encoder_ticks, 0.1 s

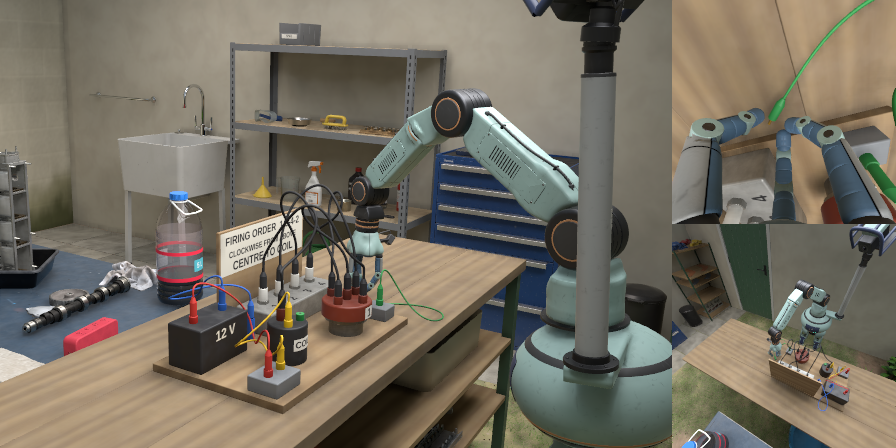R joints 18 46 84 5 44 -153, 552 -178 897, 3 3 -100, -66 76 0, 20, tips 0 -34 147, 8 5 147, -9 5 147. Torso joints 311. Base. Camera -240 1413 1491, 47 -85 -24, -87 -49 3
2257,2574,3002,2106,2551,309,20,0,-34,147,8,5,147,-9,5,147,311,0,0,2048

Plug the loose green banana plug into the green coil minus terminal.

2257,2577,3002,2106,2548,309,20,0,-34,147,8,5,147,-9,5,147,311,0,0,2048
